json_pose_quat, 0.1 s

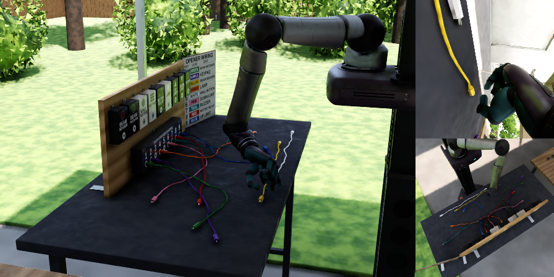R 313 254 34, -1 77 -63, -100 0 0, 4, tips 18 33 106, 18 61 107, 6 44 74, -10 40 66, -22 39 60. Base. Camera 82 1642 645, 26 -92 -31, -96 -27 0
{"arm": {"position": [0.313, 0.254, 0.034], "rotation": [0.302, -0.640, 0.638, 0.304], "gripper": 0.004, "thumb": [0.018, 0.033, 0.106], "index": [0.018, 0.061, 0.107], "middle": [0.006, 0.044, 0.074], "ring": [-0.010, 0.040, 0.066], "little": [-0.022, 0.039, 0.060]}, "base": [0.000, 0.000, 0.000]}

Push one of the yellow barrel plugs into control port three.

{"arm": {"position": [0.312, 0.254, 0.021], "rotation": [0.307, -0.633, 0.642, 0.304], "gripper": 0.011, "thumb": [0.018, 0.028, 0.107], "index": [0.018, 0.065, 0.107], "little": [-0.021, 0.039, 0.060]}}
